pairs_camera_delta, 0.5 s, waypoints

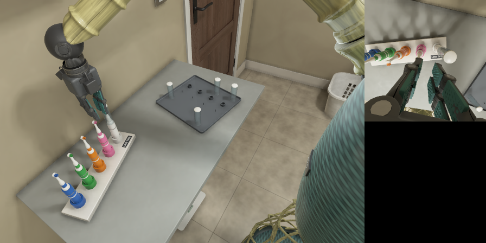R -273 -37 731, 7 69 72, 62 -60 51, 22. Base. Camera 724, -7 -69 -72

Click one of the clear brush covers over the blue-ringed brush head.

position x=+168 y=-28 z=+74 rotation rx=-1.2 ry=-7.6 rz=-8.2 grip=+19 | base forward=+0 left=+0 turn_left=+0.0
